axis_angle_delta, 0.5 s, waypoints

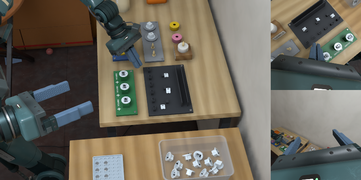R 401 -185 1280, 81 58 -7, 56 -74 37, 110. L 471 329 866, 47 -25 -85, -63 -77 -12, 2. Base. Camera 592 -748 1946, -8 66 -75, 100 9 -3

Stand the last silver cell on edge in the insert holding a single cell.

right position: 0.0 0.0 0.0
left position: -3.1 -1.6 0.1; rotation: 0.16 -0.11 0.98 36.0; gripper: 0.0
base: 0.0 0.0 0.0
